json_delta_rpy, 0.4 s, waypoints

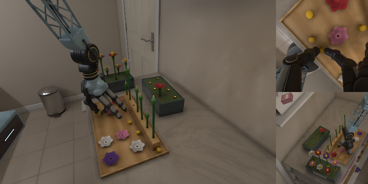R 440 335 45, 2 -1 -100, 88 -47 2, 10, tips 0 -18 175, 30 118 163, 0 16 177, -30 119 161. Camera 543 -266 479, 13 85 -51, 98 -18 -5

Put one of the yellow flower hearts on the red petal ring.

{"arm": {"position": {"x": 22.5, "y": 0.4, "z": 75.9}, "rotation": {"roll": -0.6, "pitch": 0.3, "yaw": 3.9}, "grip": 0.00, "thumb": {"thumb_x": 0.0, "thumb_y": 8.8, "thumb_z": -2.8}, "index": {"index_x": 0.0, "index_y": -12.9, "index_z": 8.5}, "middle": {"middle_x": 0.0, "middle_y": -13.0, "middle_z": -5.0}, "ring": {"ring_x": 0.0, "ring_y": -13.1, "ring_z": 8.7}}}
